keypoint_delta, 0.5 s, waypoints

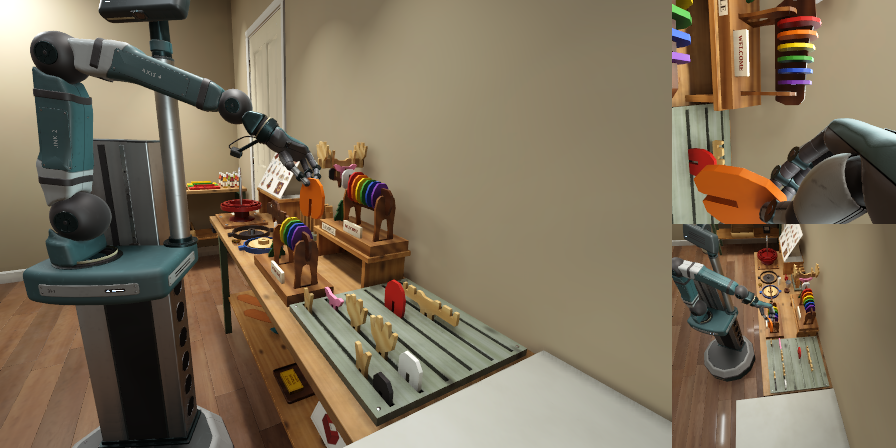R -60 104 777, 50 74 -45, 67 0 75, 4, tips 16 35 124, 24 54 126, 7 55 126. Base. Camera 1254, 1 26 97, 100 -3 0

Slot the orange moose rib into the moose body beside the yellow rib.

R500500501503500503497500496t502511497i498493498m499494497 B584511652
